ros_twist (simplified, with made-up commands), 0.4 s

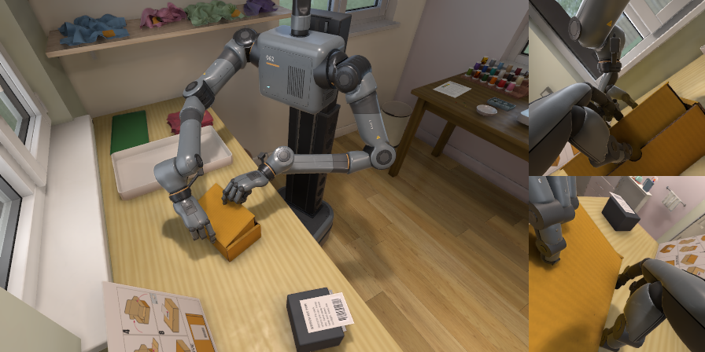R 658 77 64, 1 0 -100, 24 97 0, 46, tips 17 4 124, 27 89 125, 6 44 75, -13 40 67. L 530 91 104, 54 -14 -83, -80 22 -56, 22, tips 17 -19 124, 26 -72 125, 6 -44 71, -13 -40 63. Base. Camera 914 561 783, -55 -47 -69, -64 77 -2

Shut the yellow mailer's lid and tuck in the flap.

right_twist: {linear: {x: 0.000, y: 0.000, z: 0.000}, angular: {x: 0.00, y: 0.00, z: 0.00}}
right_gripper: {position: 0.047}
right_thumb: {thumb_x: 0.000, thumb_y: -0.003, thumb_z: 0.000}
right_index: {index_x: 0.000, index_y: 0.000, index_z: 0.000}
right_middle: {middle_x: 0.000, middle_y: 0.000, middle_z: 0.000}
right_ring: {ring_x: 0.000, ring_y: 0.000, ring_z: 0.000}
left_twist: {linear: {x: -0.016, y: 0.003, z: 0.005}, angular: {x: 0.14, y: 0.57, z: 0.00}}
left_gripper: {position: 0.002}
left_thumb: {thumb_x: -0.001, thumb_y: 0.005, thumb_z: 0.000}
left_index: {index_x: 0.000, index_y: 0.000, index_z: 0.000}
left_middle: {middle_x: 0.000, middle_y: 0.000, middle_z: -0.007}
left_ring: {ring_x: 0.000, ring_y: -0.003, ring_z: -0.004}
cmd_vel: {linear: {x: 0.000, y: 0.000}, angular: {z: 0.000}}
